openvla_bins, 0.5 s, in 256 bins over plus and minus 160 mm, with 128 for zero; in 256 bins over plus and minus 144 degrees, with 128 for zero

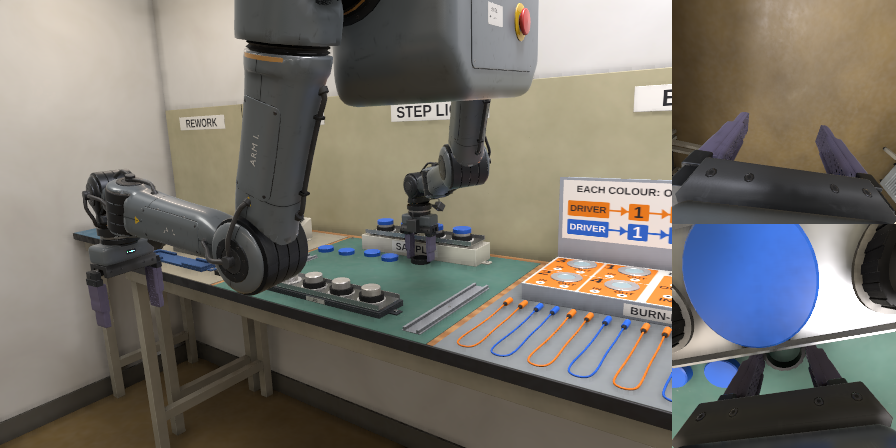R 247 91 1537, 6 98 21, 76 9 -65, 57. L -359 149 923, 6 98 21, -58 21 -79, 94. Base. Camera 450, -6 -98 -21

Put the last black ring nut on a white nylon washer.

126 104 123 128 128 128 137 128 128 128 128 128 128 255 128 128 128
